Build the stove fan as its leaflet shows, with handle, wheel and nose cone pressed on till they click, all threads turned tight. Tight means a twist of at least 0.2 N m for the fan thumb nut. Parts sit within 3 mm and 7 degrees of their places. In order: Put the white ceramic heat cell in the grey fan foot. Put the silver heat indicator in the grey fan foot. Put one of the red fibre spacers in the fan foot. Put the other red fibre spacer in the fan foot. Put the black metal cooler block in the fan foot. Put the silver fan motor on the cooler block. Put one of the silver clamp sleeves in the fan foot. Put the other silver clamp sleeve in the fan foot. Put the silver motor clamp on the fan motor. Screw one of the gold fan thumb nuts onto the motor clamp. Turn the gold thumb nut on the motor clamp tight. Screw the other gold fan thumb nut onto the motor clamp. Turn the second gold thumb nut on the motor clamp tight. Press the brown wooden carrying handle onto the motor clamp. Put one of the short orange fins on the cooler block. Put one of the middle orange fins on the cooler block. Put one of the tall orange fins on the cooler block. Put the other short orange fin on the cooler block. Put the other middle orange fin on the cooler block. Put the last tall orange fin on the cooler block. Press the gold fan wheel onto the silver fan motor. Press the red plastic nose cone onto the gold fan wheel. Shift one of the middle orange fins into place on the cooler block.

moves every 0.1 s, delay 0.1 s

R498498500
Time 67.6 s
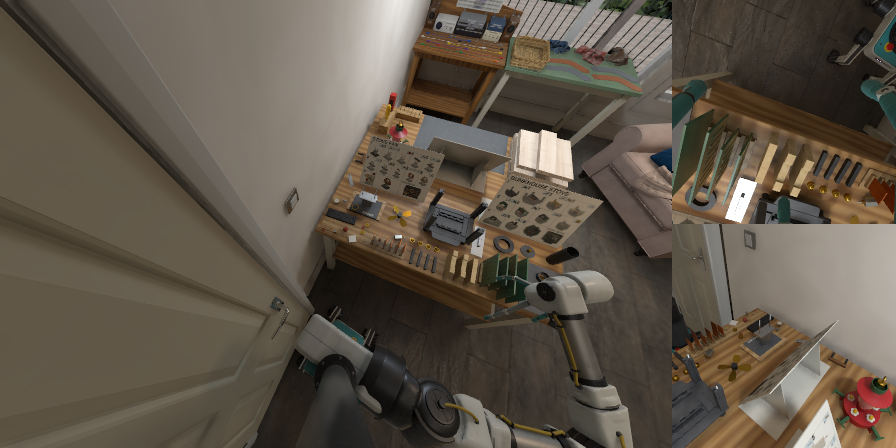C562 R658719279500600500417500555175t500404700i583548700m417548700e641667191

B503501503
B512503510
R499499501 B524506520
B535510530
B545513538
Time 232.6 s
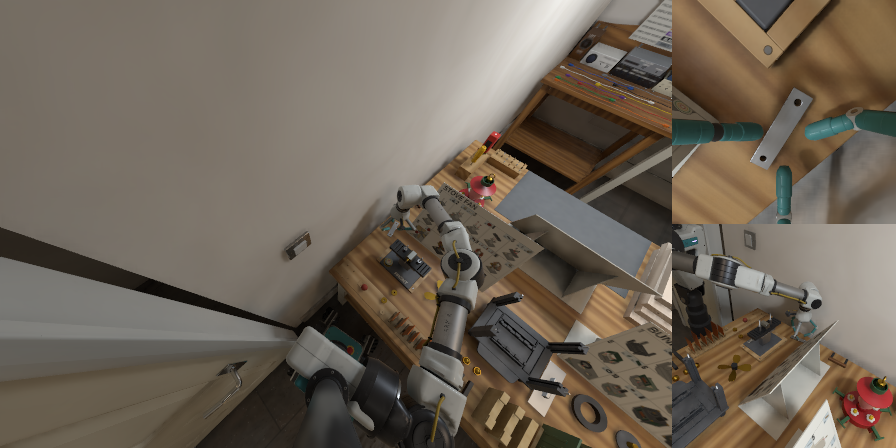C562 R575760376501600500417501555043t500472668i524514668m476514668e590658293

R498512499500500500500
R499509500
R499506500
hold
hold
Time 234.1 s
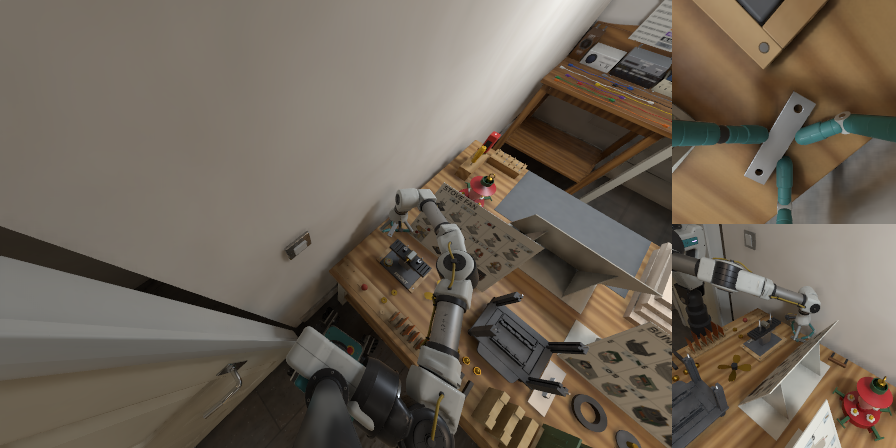C562 R575763377501600500417501555026t500477667i516510668m485509668e589661293

Rm504497499
Ri499499499m500499499
Rt500503499i496497498m502497498
Rt500505498i494496497m503496497
Ri496497498
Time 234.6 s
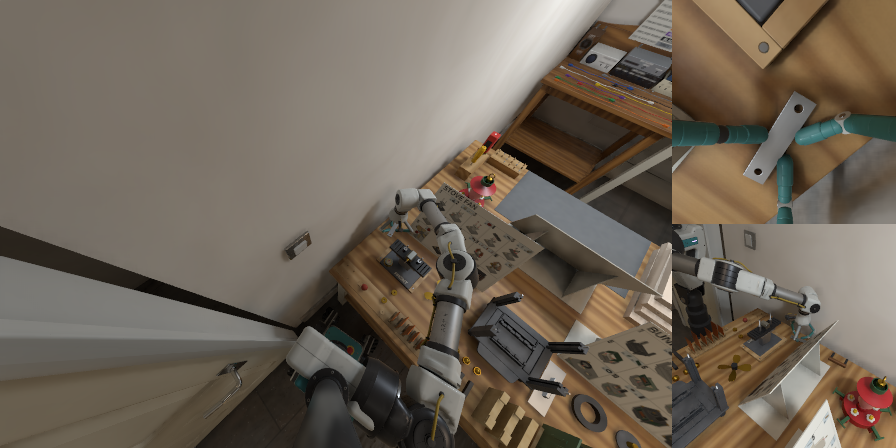C562 R575763377501600500417501555024t500477667i514509667m487509667e589661293

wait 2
R499496499
R499493499
R499489500
R499487500
R498487499t500504499i497498499m503497499
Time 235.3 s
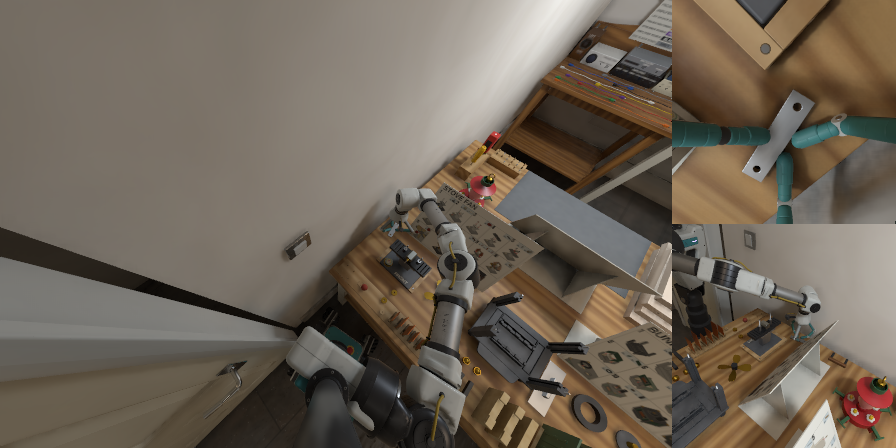C562 R575761376500600500417501555019t500479666i512507666m489507666e590659293

R498488499
R499491499
Ri499498500
hold
Rt500505498i499499500m502496499
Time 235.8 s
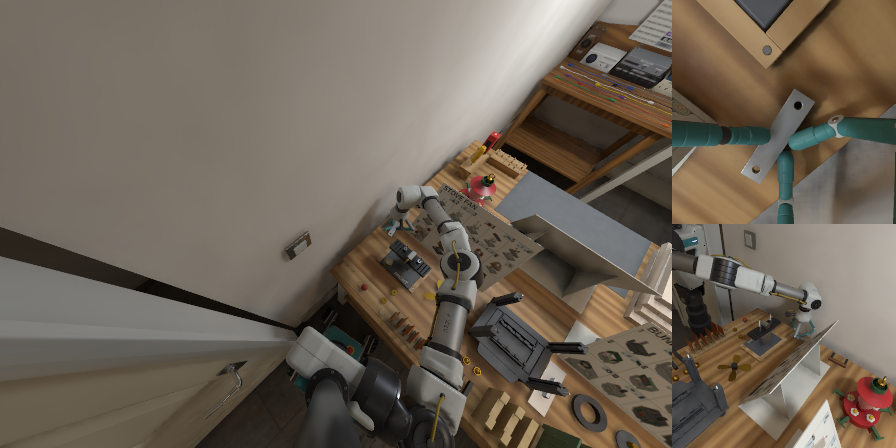C562 R575758376500600500417500555016t500480667i510506665m491508666e591658293

hold
hold
R501502500500490500500
R503505500500480500500
R505507499500474500500
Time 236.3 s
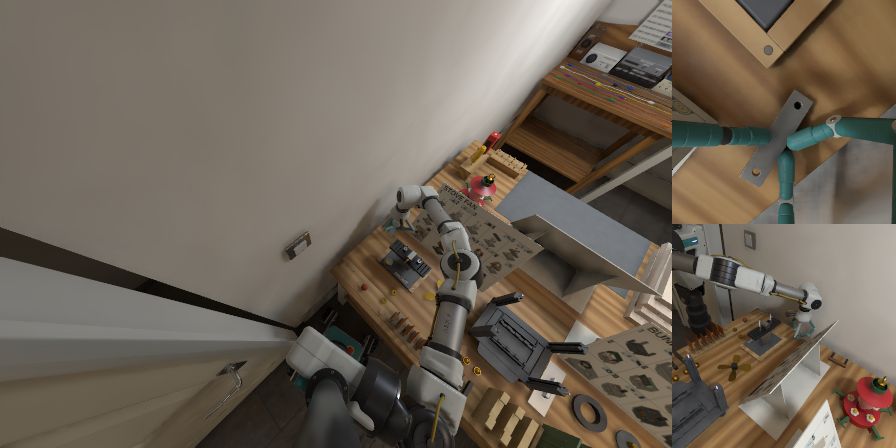C562 R575758377500600500414500551015t500481667i509505665m491508666e591658293

R505508499500474500500m501494499
R504507499500482500500
R501506499t500503498m501496499
Rt500501499m501499499
Rt500499500m500500499
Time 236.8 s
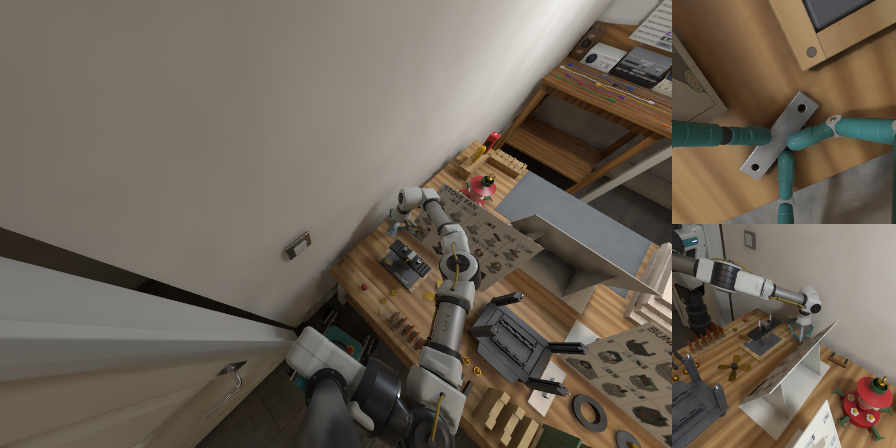C562 R577762376500600500403500526015t500480667i509505665m490508667e591661292

R499500500t500498500i501501500m499501499
Rt500497500i502501500m498501499
Rt500497500i503502500m497502500
Rt500495501i507504501m493504501
Rt500492503i513507501m488506501
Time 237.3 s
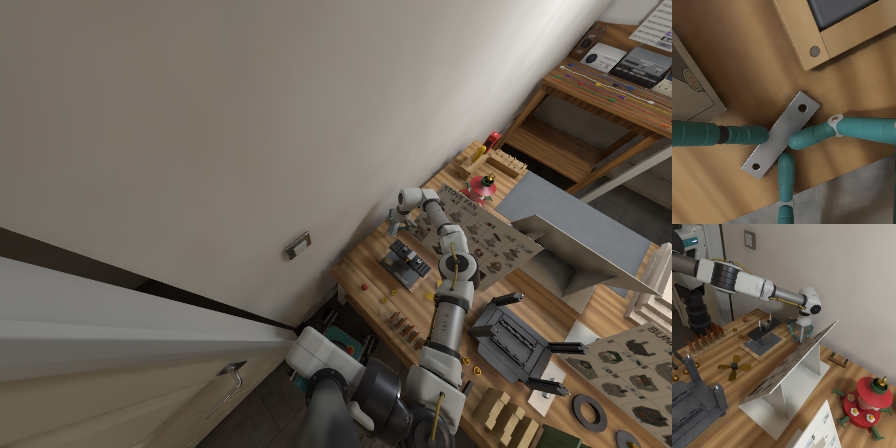C562 R577762377500600500403500526021t500477667i511506665m488509666e590661292

Rt500494501i511506502m489504501
Rt500498500i509505502
R498498499t500502499
R498496498i501501500
R498494497t500501500
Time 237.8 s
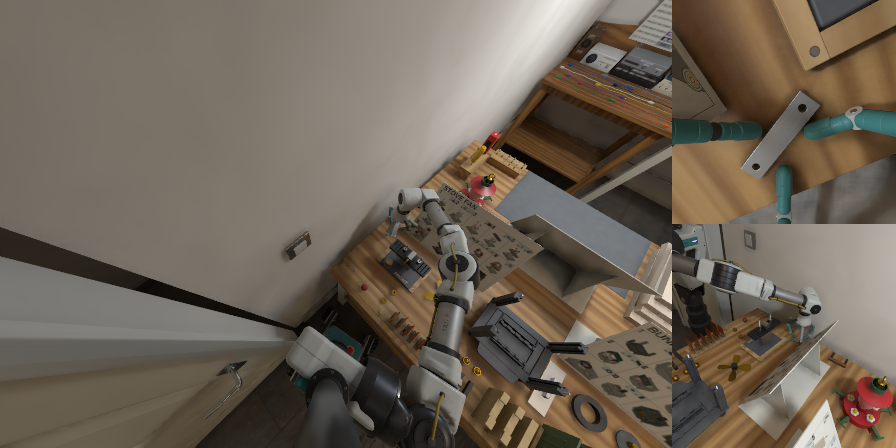C562 R577762376500600500403500526043t500472668i524514667m476514667e591661292

R498494493501501499500
R497496489500502500500
R496497486500503500500
R496497486
R497497489500502500500
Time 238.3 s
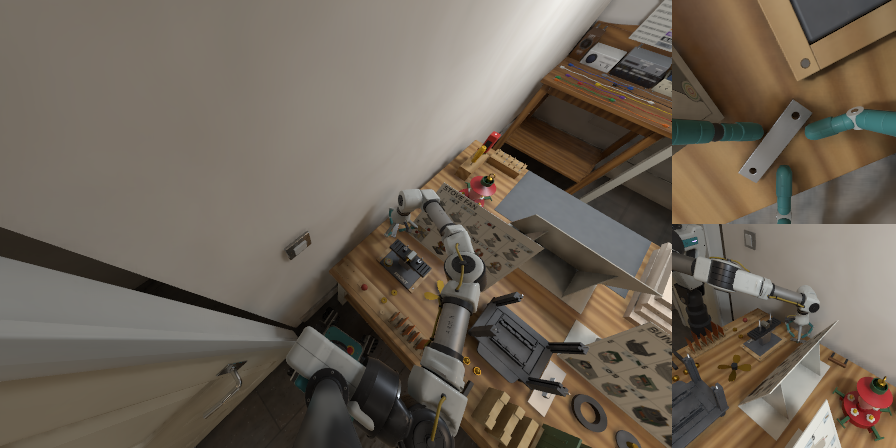C562 R576761373500600500404500528042t500472668i524514667m476514667e595658290

hold
R498499497
hold
hold
R498502500500501500500
R498504500500502500500
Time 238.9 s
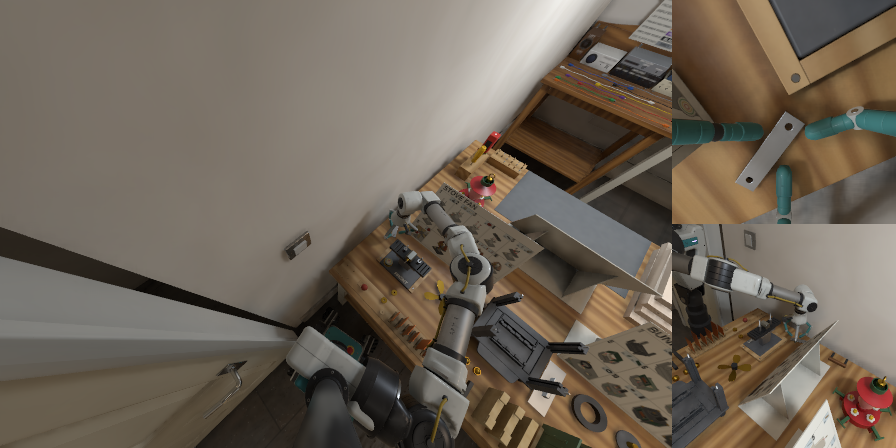C562 R576761371500600500404500530042t500472668i524514667m476514667e596657289

R498507500500503500500
R498507500
R498505500500502499500
hold
hold
